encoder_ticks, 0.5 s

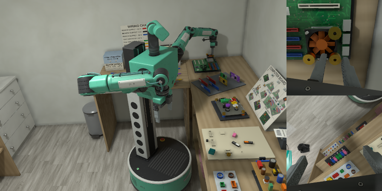R joints 14 115 4 119 121 -94 28, 383 -453 358, 0 0 -100, 0 100 0, 110. L joints 61 106 -97 41 122 -74 -50, 98 984 103, 0 0 -100, -34 94 0, 30. Torso joints 600. Base. Camera 936 -1310 1085, -53 68 -51, 82 56 -11
2208,3357,2097,3403,3421,978,2367,110,2740,3252,947,2513,3442,1202,1477,30,600,0,0,2048

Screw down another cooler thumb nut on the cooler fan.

2207,3357,2098,3403,3422,978,2367,110,2677,3250,959,2513,3494,1217,2239,30,601,0,0,2048
